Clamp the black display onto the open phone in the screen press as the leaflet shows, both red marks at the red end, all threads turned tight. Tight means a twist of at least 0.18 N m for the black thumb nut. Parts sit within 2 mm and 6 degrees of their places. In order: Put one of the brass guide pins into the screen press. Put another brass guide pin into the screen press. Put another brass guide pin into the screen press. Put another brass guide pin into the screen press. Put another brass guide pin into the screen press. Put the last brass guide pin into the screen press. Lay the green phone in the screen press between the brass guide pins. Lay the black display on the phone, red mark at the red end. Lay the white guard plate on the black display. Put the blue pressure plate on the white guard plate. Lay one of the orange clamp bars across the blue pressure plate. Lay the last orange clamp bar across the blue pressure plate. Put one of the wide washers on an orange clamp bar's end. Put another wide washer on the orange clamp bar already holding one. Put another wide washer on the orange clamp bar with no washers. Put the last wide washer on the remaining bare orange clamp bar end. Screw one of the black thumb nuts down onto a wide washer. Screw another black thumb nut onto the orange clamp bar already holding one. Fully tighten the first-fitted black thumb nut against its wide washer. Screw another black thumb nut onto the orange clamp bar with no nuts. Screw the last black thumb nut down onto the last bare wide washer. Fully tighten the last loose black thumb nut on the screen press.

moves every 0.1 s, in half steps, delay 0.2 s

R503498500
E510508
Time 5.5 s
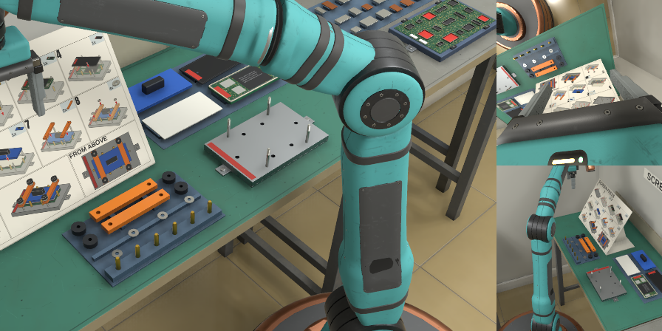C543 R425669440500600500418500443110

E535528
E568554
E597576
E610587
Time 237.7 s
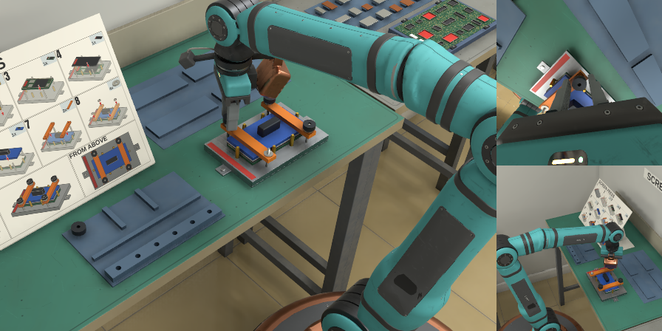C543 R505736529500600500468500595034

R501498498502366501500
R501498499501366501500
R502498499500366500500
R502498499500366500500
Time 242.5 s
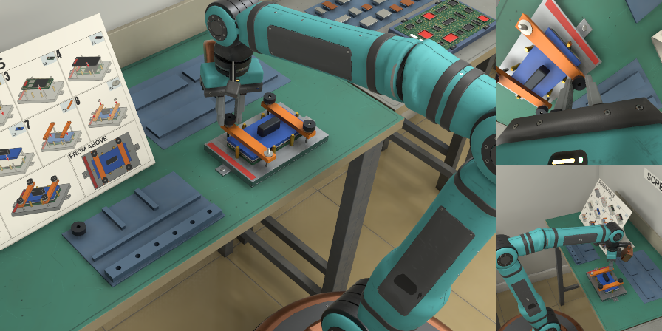C543 R505736529500600500401500485024

R502498498500634500500
R501498497500634500500
R502498499500634500500
R501498499500634500500
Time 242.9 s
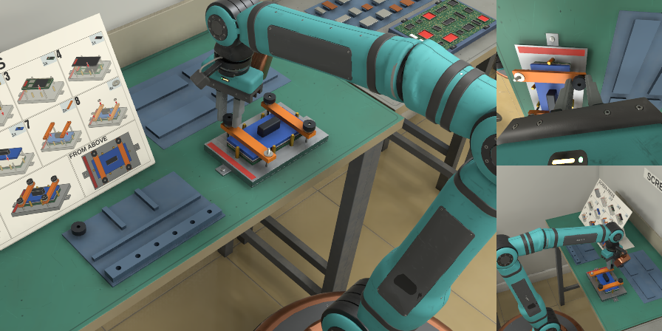C543 R505736529500600500420500560024

R501498498500634500500
R501498498500634500500
R500498498500634500500
R500498498500626500500
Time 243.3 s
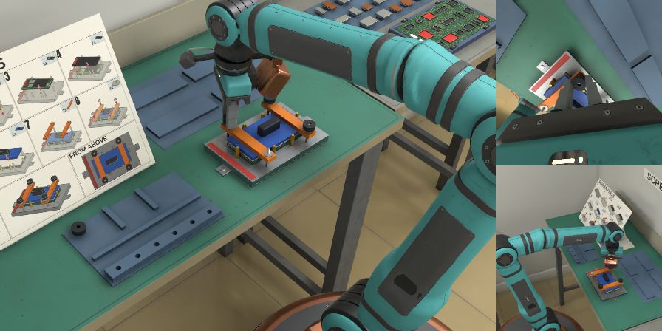C543 R505736529500600500486500599024

R502498500500590500500
R502498499500548500500
hold
hold
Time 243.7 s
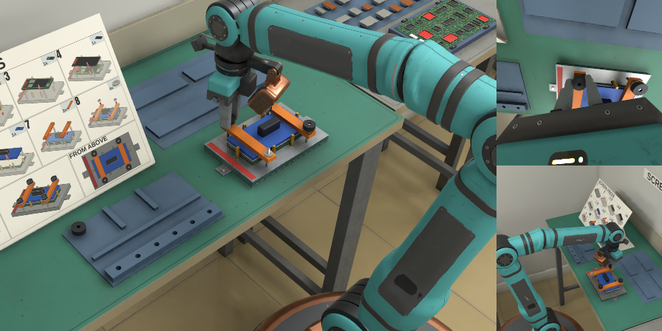C543 R505736529500600500549500587024

hold
hold
R502498499500456500510
R502498499500412500500
R502498499500380500500
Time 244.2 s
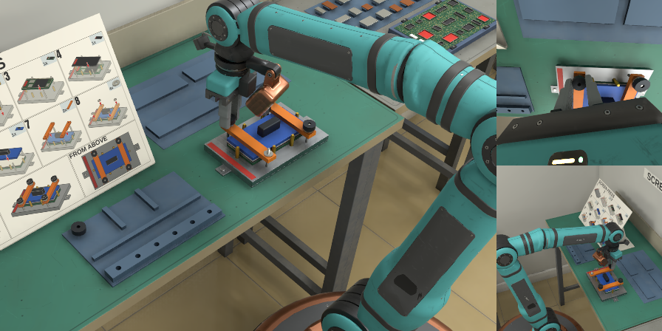C543 R505736529500600500552500585024

R499498498500370500500
R500498498502368500500
R500498498502366500500
R502498499502366500500
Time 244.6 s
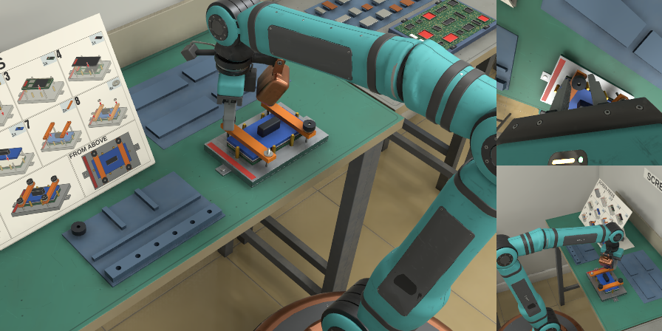C543 R505736529500600500497500600034

R503498499500366500500
R501498498500366500500
R501498499500366500500
R502498499500366500500
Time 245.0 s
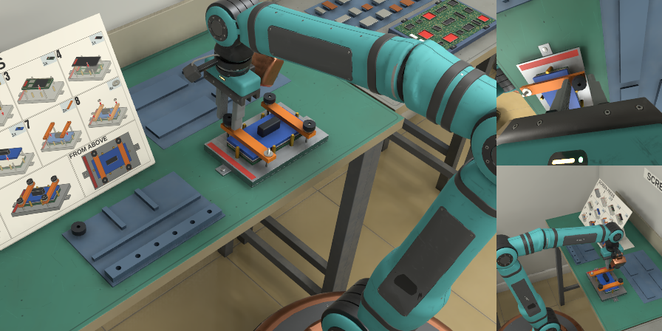C543 R505736529500600500427500568034

R502498499500366500500
R502498498500366500500
R500498498500366500500
R500498498500368502500
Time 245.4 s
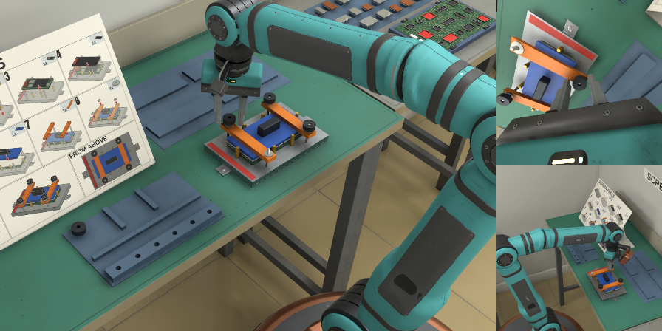C543 R505736529500600500400500496034

R501498498499368502500
R501498498500366500500
R501498499500366500500
R502498499500366500500
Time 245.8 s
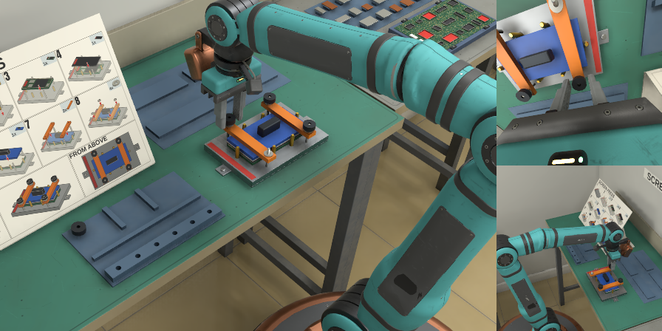C543 R505736529500600500432500427034

R502498499500366500500
R502498500500366500500
R500498498500366500500
R500498498500366500500
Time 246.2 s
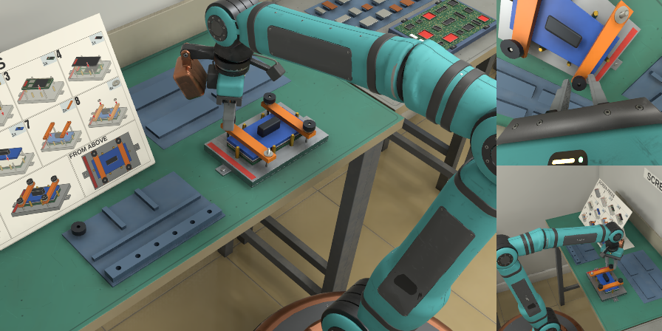C543 R505736529500600500503500400034

R501498498500366500500
R503498500500366500500
R501498499500368500500
R502498499500368500500
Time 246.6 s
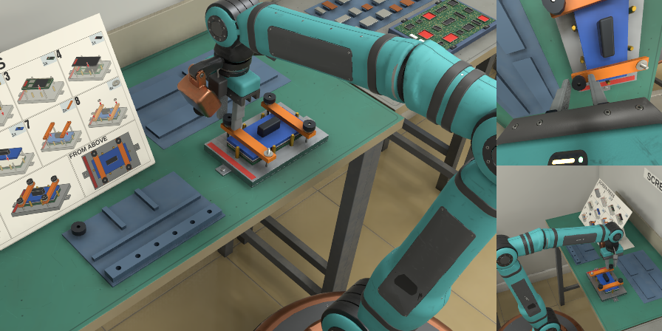C543 R505736529500600501573500432034

R500498500500374500500
R500498500500410500500
R500498498500452500500
hold
